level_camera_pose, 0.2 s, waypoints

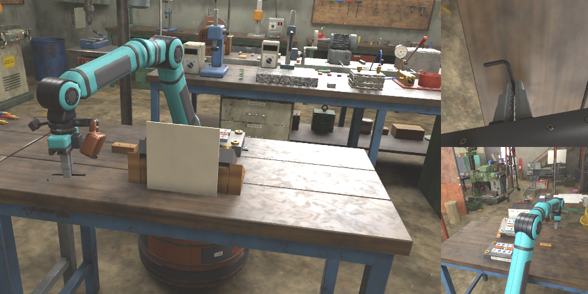R -403 488 995, 2 100 -1, -3 1 100, 5. Base. Camera 524, 2 36 93, 100 -5 0
R399622499502600499497501600005 B500500500

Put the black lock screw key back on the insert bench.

R398625498500600500494500600000
